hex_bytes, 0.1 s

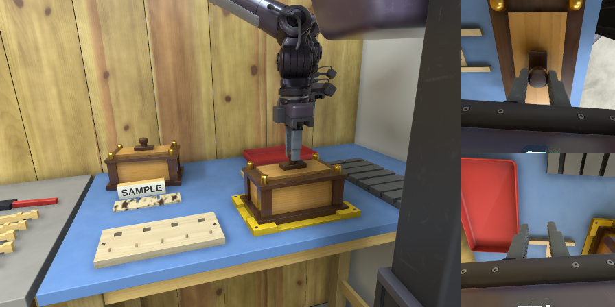R 241 182 940, 0 100 0, 39 0 -92, 27. L 139 205 656, 0 100 0, 16 0 -99, 27. Base. Camera 351, -1 29 96, 100 4 0

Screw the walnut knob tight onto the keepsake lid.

7FC8007FF800800800C20800800800800809ADFFF6800800800
